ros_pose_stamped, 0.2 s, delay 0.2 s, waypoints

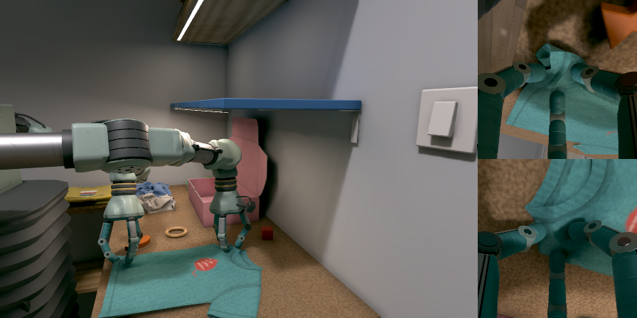R 633 3 21, 4 -10 -99, -100 -1 -4, 28, tips 0 -22 147, 19 11 147, -19 11 146. L 368 -8 22, 0 -30 -96, 50 83 -26, 29, tips 0 24 146, 19 -11 147, -19 -11 147. Base. Camera 485 -735 385, 22 96 -17, 97 -23 1
right_pose: {position: {x: 0.6329, y: 0.0035, z: 0.0207}, orientation: {x: 0.707, y: -0.705, z: 0.052, w: 0.021}}
right_gripper: {position: 0.0275}
right_thumb: {thumb_x: 0.0000, thumb_y: -0.0217, thumb_z: 0.1466}
right_index: {index_x: 0.0190, index_y: 0.0110, index_z: 0.1468}
right_middle: {middle_x: -0.0188, middle_y: 0.0106, middle_z: 0.1463}
left_pose: {position: {x: 0.3677, y: -0.0081, z: 0.0218}, orientation: {x: 0.257, y: 0.955, z: -0.145, w: 0.039}}
left_gripper: {position: 0.0290}
left_thumb: {thumb_x: 0.0000, thumb_y: 0.0236, thumb_z: 0.1463}
left_index: {index_x: 0.0189, index_y: -0.0109, index_z: 0.1467}
left_middle: {middle_x: -0.0191, middle_y: -0.0110, middle_z: 0.1470}
base: {forward: 0.0000, left: 0.0000, turn_left: 0.000}

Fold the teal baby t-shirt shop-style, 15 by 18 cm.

right_pose: {position: {x: 0.6334, y: 0.0008, z: 0.0339}, orientation: {x: 0.706, y: -0.706, z: 0.057, w: 0.015}}
right_gripper: {position: 0.0431}
right_thumb: {thumb_x: 0.0000, thumb_y: -0.0279, thumb_z: 0.1467}
right_index: {index_x: 0.0243, index_y: 0.0142, index_z: 0.1468}
right_middle: {middle_x: -0.0279, middle_y: 0.0161, middle_z: 0.1471}
left_pose: {position: {x: 0.3696, y: -0.0097, z: 0.0369}, orientation: {x: 0.254, y: 0.956, z: -0.140, w: 0.037}}
left_gripper: {position: 0.0457}
left_thumb: {thumb_x: 0.0000, thumb_y: 0.0369, thumb_z: 0.1476}
left_index: {index_x: 0.0241, index_y: -0.0141, index_z: 0.1467}
left_middle: {middle_x: -0.0243, middle_y: -0.0141, middle_z: 0.1470}
base: {forward: -0.0009, left: 0.0006, turn_left: 0.000}
